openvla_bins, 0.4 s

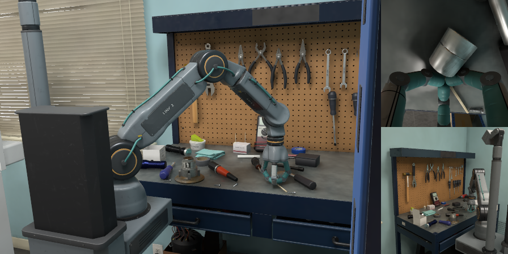R 309 207 1336, 4 98 20, 69 12 -72, 2, tips 0 -9 133, 9 5 133, -7 3 133. Camera 498, -5 -98 -21

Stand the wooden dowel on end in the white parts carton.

128 110 122 128 128 128 0 128 128 128 128 128 128 128 128 128
